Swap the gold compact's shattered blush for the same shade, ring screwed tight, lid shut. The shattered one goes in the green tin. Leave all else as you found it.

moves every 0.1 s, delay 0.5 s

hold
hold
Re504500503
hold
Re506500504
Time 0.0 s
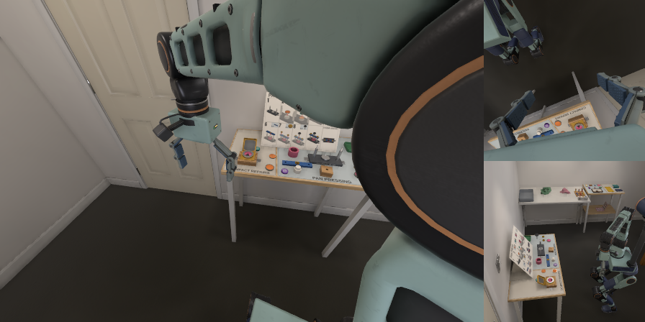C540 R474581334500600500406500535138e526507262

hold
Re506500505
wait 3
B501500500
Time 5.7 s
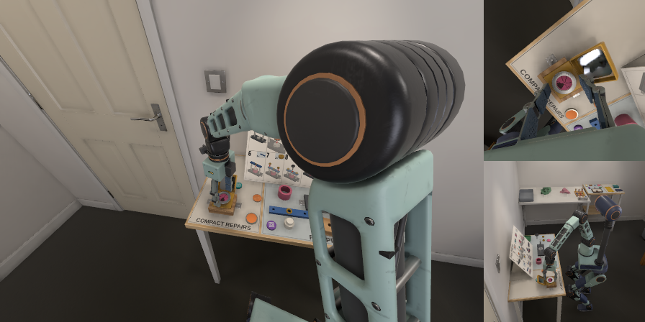C540 R482625349500600500547500588071e521515281

hold
hold
hold
hold
hold
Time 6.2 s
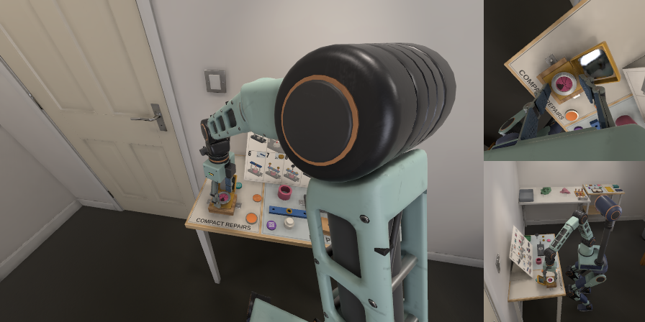C540 R482626349500600500547500588068e521515281

hold
R500500500500492500500
R500500500500483500500
R500500500500473500500
R500500500500464500500
R500500500500455500500
R500500500500448500500
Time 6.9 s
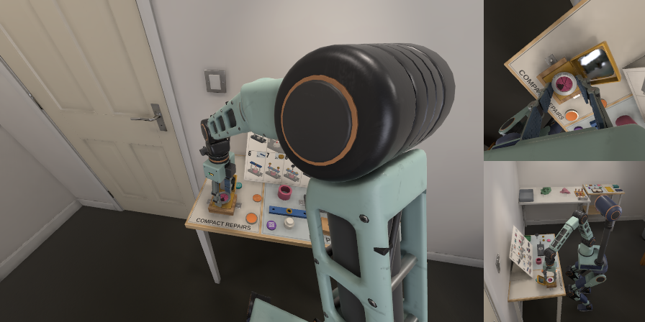C540 R482626349500600500547500588058e521515281

R500500500500446500500
R500500500500446500500
R500500500500445500500
R501500500500445501500
R501500500500446501500
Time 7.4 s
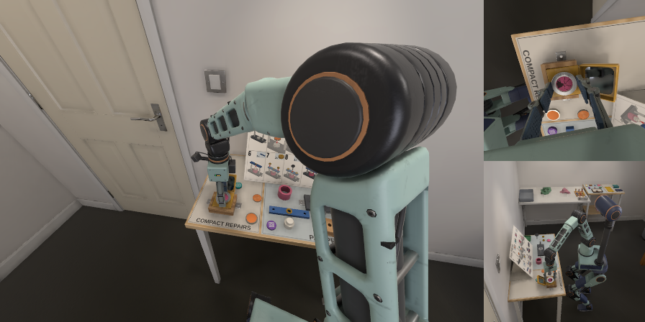C540 R482626349500600500492500600057e523515282

R501500500500446500500
R500500499500446499500
R501500499500446500500
R501500500499446500500
R501500500499445500500e513504510
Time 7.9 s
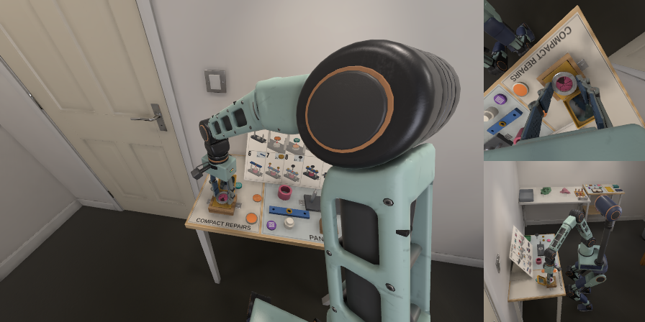C540 R482626349500600500410500544057e528515285

R501500500500445500500
R501500500500446500500
R501500500500446500500
R501500500500446500500
R501500500500446500500
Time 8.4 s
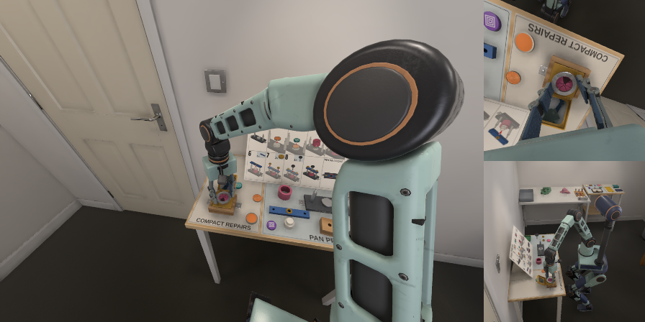C540 R482626349500600500416500446057e532516288

R501500500500446499500
R501500500500446499500e515510512
R501500500499445500500
R501500500499447500500
R501500500500448500500
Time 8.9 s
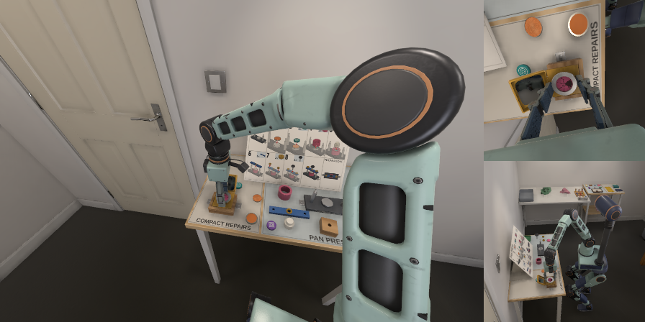C540 R482626348499600500503500400057e539519292

R501500500500456500500
R501500500500468500510
R501500500500483500500
hold
R499500500500499500500
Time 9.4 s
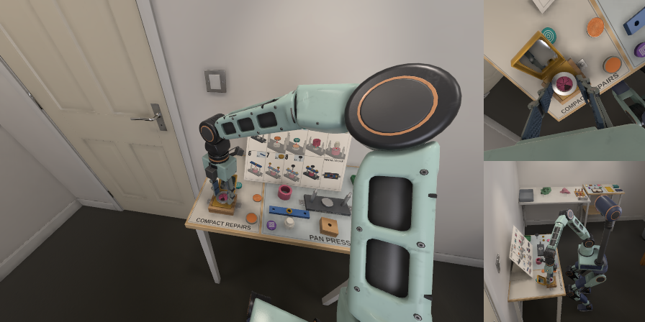C540 R482625348500600500592500461057e548524299

R499500500500504500500
R500500500500523500500
R500500500500544500500
R499500500500552500500
R499500500500555500500
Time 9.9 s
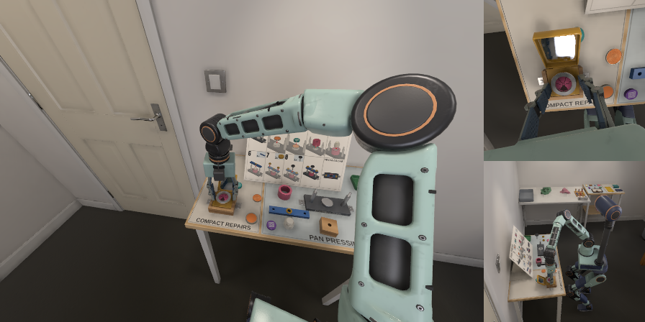C540 R482625348500600500600500500067e551526301

R500500500500554500500
R500500500500554500500
R500500500500555500500
R500500500500555500500
R500499500500554500500
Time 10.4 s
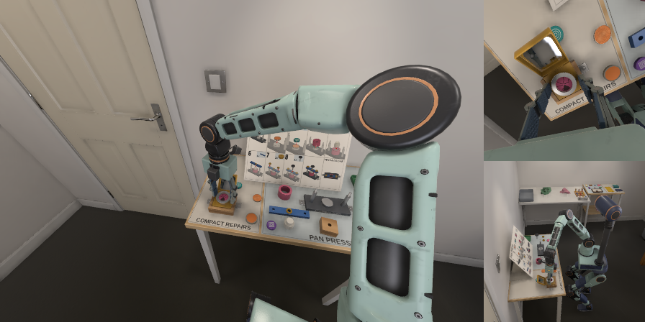C540 R482625348500600500585500448067e546523298

R500499500500554500500
R500500500500554500500
R500500500500553499500
R500500500500554500500
R500500499500554500500e493498496
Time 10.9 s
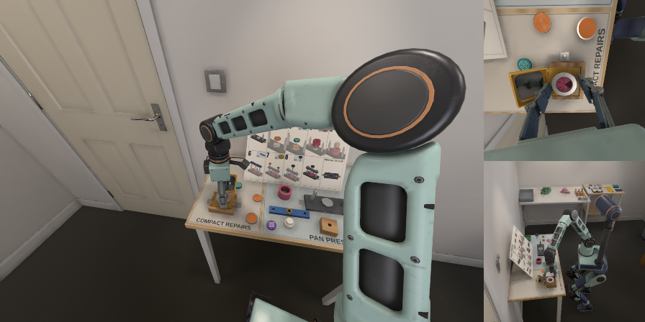C540 R482625349500600500498500400067e538518292

R500500500500555500500
R499500500500555500500
R499500500500555500500
R500500500500554500500
R500500500500554500500
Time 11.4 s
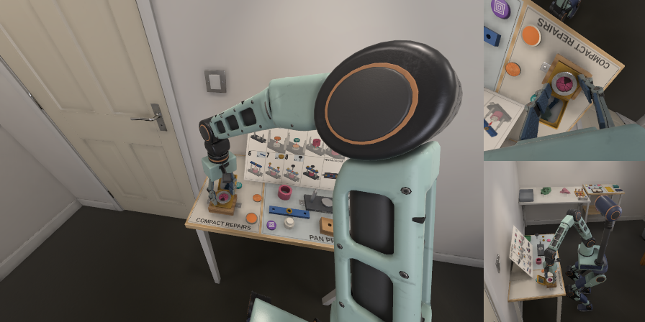C540 R482625349500600500409500459067e531516287

R500500500500554500500
R500500500500554500500
R500500500500555500500
R500500500500554500500
R500500500500552499500
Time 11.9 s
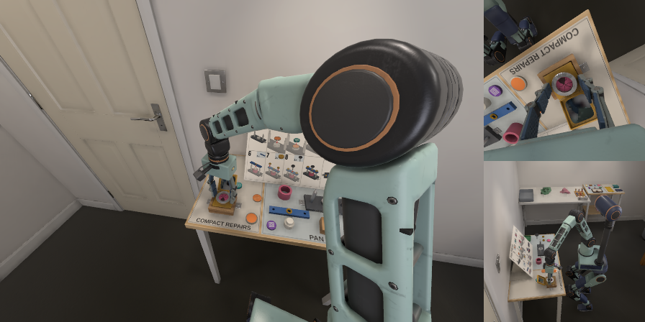C540 R482625348500600500418500558067e526515284

R500500500500544499500
R500500500500533500500
R500500500500518500500
hold
R500500500500500500500
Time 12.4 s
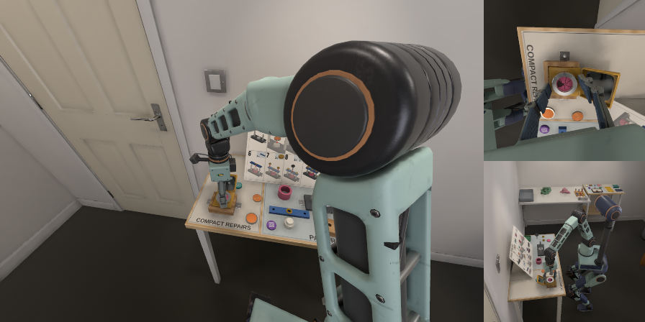C540 R482625349500600500508500600067e522515281

R501500500500499500479
hold
R500500500500500500500
hold
hold
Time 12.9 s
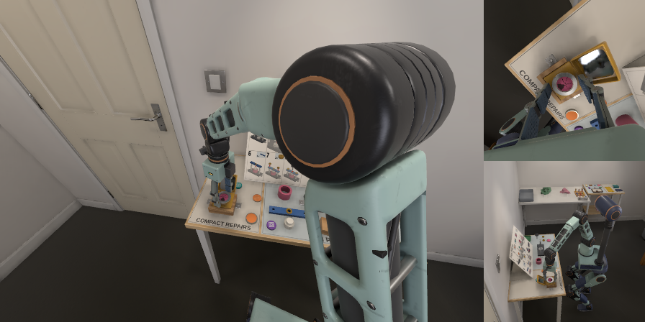C540 R482625349500600500547500588067e520515280

hold
R500500500500486500500
R500500500500471500500
R500500500500460500500
R500500500500451500500
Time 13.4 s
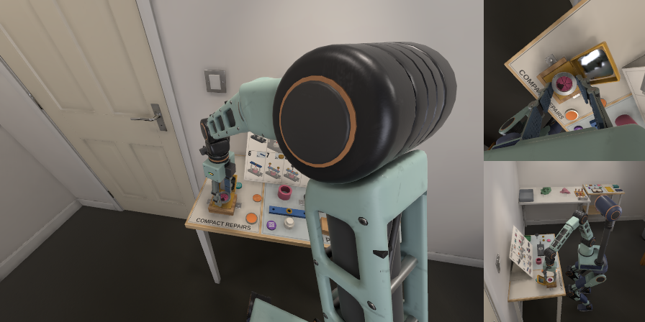C540 R482625349500600500547500588057e520515280

R500500500500447500500
R501500500500446500500
R501500500500446500500
R501500500500446500500
R500500500499447500500
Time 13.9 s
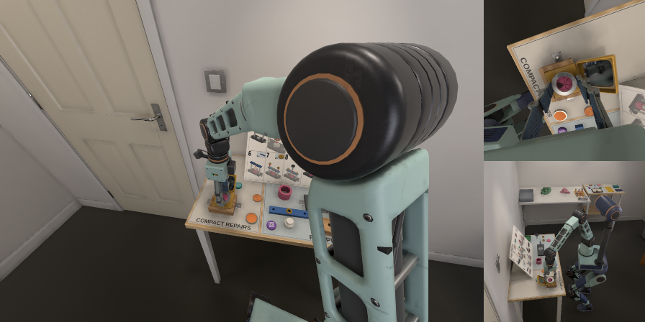C540 R482625348500600500511500599057e522515281

R500500500499446500500e512502508
R501500499500446500500
R501500500500447500500
R500500499499447500500
R501500500499446500500
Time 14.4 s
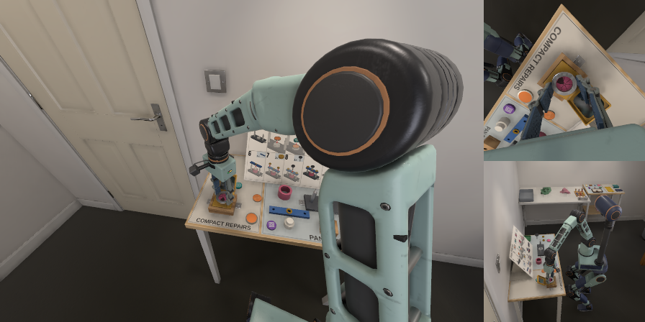C540 R482625349500600500421500561057e526515283

R501500500500445500500
R501500500500447500500
R501500500500446500500
R501500500500447500500
R501500500499446500500
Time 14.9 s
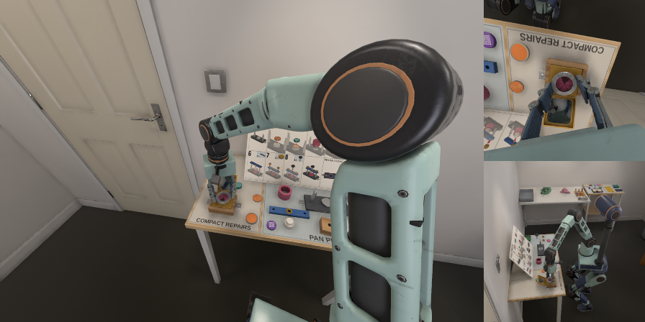C540 R482625348500600500411500455057e533516288

R501500500499446499500e514508512
R501500500500446500500
R501500500500446500500
R501500500500446500500
R501500500499447500500
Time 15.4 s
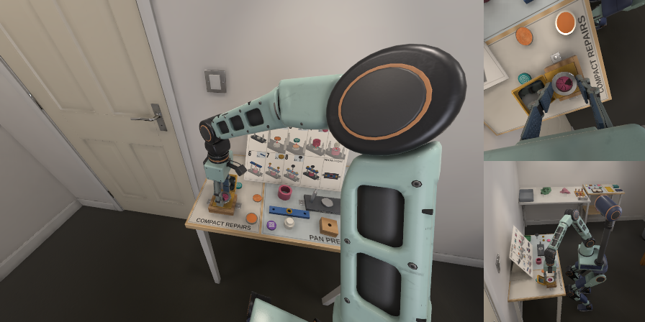C540 R482625348500600501482500402057e537518290

R501500500499454500500
R501500500500463500500
R501499500500471500500
R500499500500478500500
R500499500500487500500
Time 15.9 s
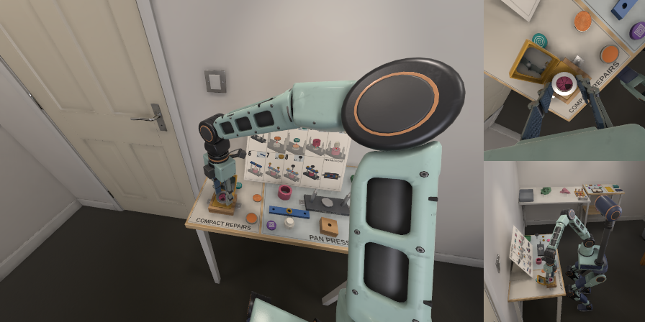C540 R482625348500600500575500433057e545521296

R500499500500494500500
R500499500500498500500
R500500500500499500500
R500500500
hold
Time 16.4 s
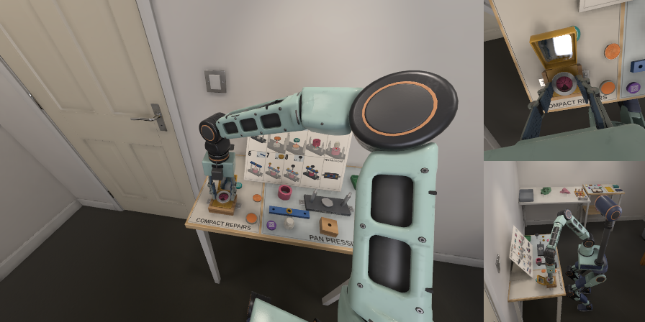C540 R482624348500600500600500497057e550525301

hold
R500495500
R500488500
R499477502
R498469506
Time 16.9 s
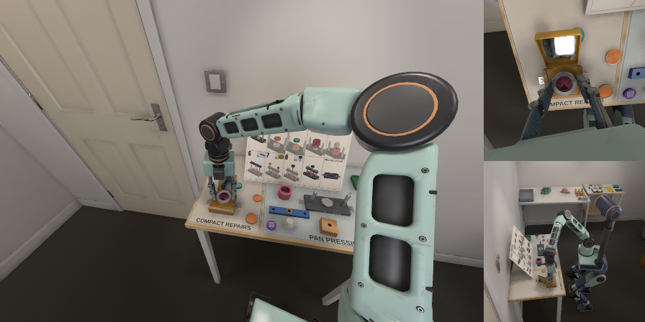C540 R482624348500600500600500501057e550526301

R496469516500501500500
R493476528
R489487540499502500500
R488496548500502500500
R487501551501502500500
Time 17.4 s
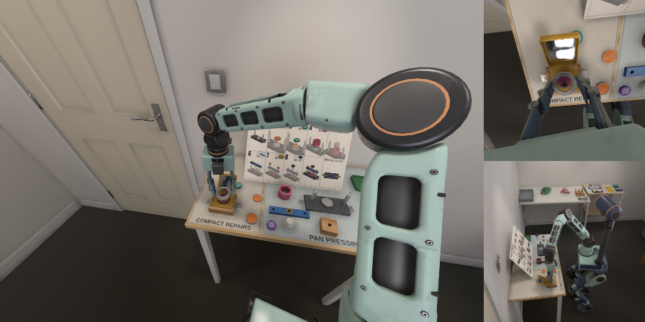C540 R482617349500600500600500500057e550524299

R487505549501502500500
R489515541
R493526531501501500500
R496537518502501500500e496522514
R498543507
